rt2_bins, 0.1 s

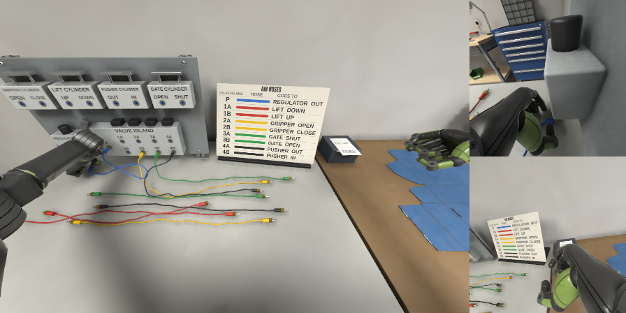R 409 -435 1081, 15 77 -62, 98 -18 1, 15, tips 17 26 106, 17 69 108, 6 43 74, -10 40 66, -22 39 59. L 614 594 866, 43 15 -89, 34 -94 1, 15, tips 17 -26 106, 17 -69 107, 6 -44 74, -10 -40 66, -21 -40 59. Base. Camera 107 -2 1343, 76 -1 -65, -2 -100 0

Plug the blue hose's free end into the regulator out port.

0 128 128 128 128 128 128 213 128 128 128 128 128 128 128 128 128 128 128 128 128 128 128 129 128 126 128 128 128 213 128 128 128 128 128 128 128 128 128 128 128 128 128 128 128 128 128 128
